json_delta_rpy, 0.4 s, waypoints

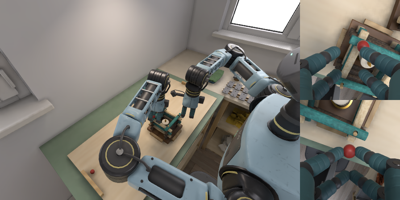R 334 -79 149, 0 0 -100, 38 -93 0, 12, tips 19 -15 130, 19 13 131, -19 5 128, -19 -7 128. L 437 28 146, 1 -1 -100, 38 -92 1, 25, tips 19 21 130, 19 -21 131, -19 -20 131, -19 21 131. Base. Camera 174 390 681, 47 -56 -69, -77 -64 -1

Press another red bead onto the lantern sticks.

{"right": {"position": {"x": 13.4, "y": -3.8, "z": 14.1}, "rotation": {"roll": -0.2, "pitch": 0.2, "yaw": 0.4}, "grip": 0.00, "thumb": {"thumb_x": 0.0, "thumb_y": 8.9, "thumb_z": -3.0}, "index": {"index_x": 0.0, "index_y": -14.3, "index_z": -6.2}, "middle": {"middle_x": 0.0, "middle_y": -5.6, "middle_z": -3.2}, "ring": {"ring_x": 0.0, "ring_y": 6.5, "ring_z": -2.8}}, "left": {"position": {"x": 0.1, "y": 2.2, "z": -7.8}, "rotation": {"roll": 0.4, "pitch": 0.8, "yaw": 0.1}, "thumb": {"thumb_x": 0.0, "thumb_y": 0.7, "thumb_z": 1.7}, "index": {"index_x": 0.0, "index_y": -0.6, "index_z": 0.0}, "middle": {"middle_x": 0.0, "middle_y": 0.6, "middle_z": 0.0}, "ring": {"ring_x": 0.0, "ring_y": -0.1, "ring_z": 0.0}}, "base": {"forward": 0.0, "left": 0.1, "turn_left": 0.0}}
